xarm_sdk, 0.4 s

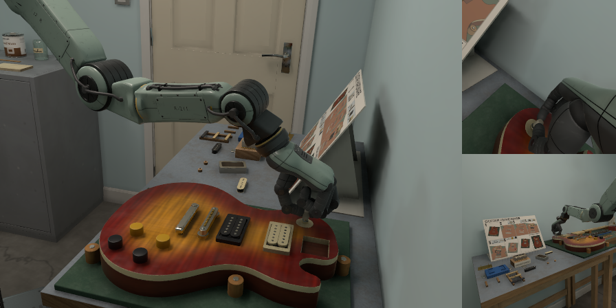R 506 -636 71, 3 -4 -100, 71 -70 5, 0, tips 23 42 128, 25 68 130, 8 53 76, -14 52 67. Base. Camera 8 -1155 498, 48 79 -39, 86 -50 5
arm.set_servo_cartesian([506.3, -635.6, 70.7, 177.0, 0.6, 45.5])
arm.set_gripper_position(0)
arm.move_thumb(22.5, 42.2, 127.6)
arm.move_index(24.5, 67.8, 130.1)
arm.move_middle(8.0, 53.4, 75.9)
arm.move_ring(-13.7, 52.1, 67.1)
base.move(0.0, 0.0, 0.0)

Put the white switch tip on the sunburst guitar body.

arm.set_servo_cartesian([506.2, -635.6, 54.7, 177.5, 0.6, 45.5])
arm.set_gripper_position(3)
arm.move_thumb(25.4, 63.2, 116.8)
arm.move_index(29.6, 47.8, 118.0)
arm.move_middle(8.0, 54.4, 75.9)
arm.move_ring(-13.6, 52.1, 67.0)
base.move(0.1, 0.0, 0.0)
